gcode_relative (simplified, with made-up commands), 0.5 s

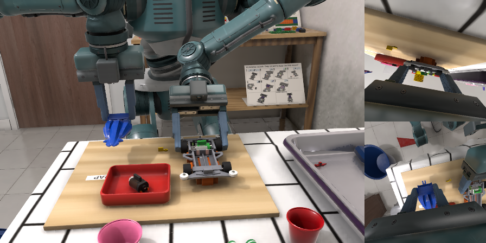R 426 -218 88, -13 3 -99, 20 98 0, 39. L 496 -79 35, 78 -18 -59, 22 98 -1, 74. Base. Camera 982 -232 283, -90 22 -37, 25 97 -3

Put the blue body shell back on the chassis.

T1 G91 G1 X58.6 Y69.4 Z6.2 A0.0 B0.0 C0.0 S33.2
T2 G91 G1 X0.1 Y0.1 Z0.0 A0.0 B0.0 C0.0 S66.1
